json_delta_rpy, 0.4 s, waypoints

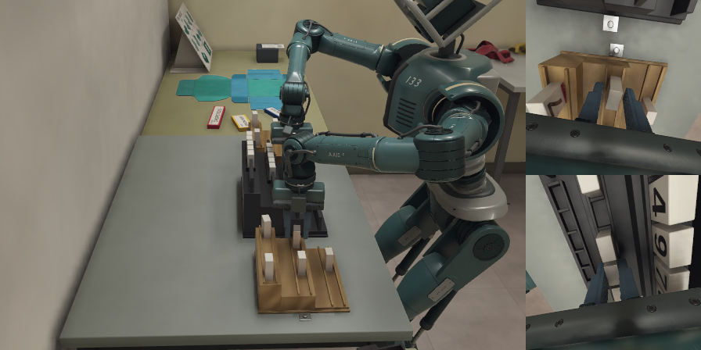R 408 -31 84, 1 1 -100, 100 1 1, 15. L 422 303 76, 0 1 -100, -99 11 0, 30. Base. Camera 559 1371 758, -5 -89 -45, -100 5 2

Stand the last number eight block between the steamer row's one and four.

{"right": {"position": {"x": 0.0, "y": -0.2, "z": -0.8}, "rotation": {"roll": -0.5, "pitch": 0.6, "yaw": 0.0}, "grip": 0.29}, "left": {"position": {"x": 0.5, "y": 0.0, "z": 0.2}, "rotation": {"roll": -0.4, "pitch": -0.1, "yaw": 0.1}, "grip": 0.02}, "base": {"forward": -0.5, "left": -0.3, "turn_left": 0.0}}
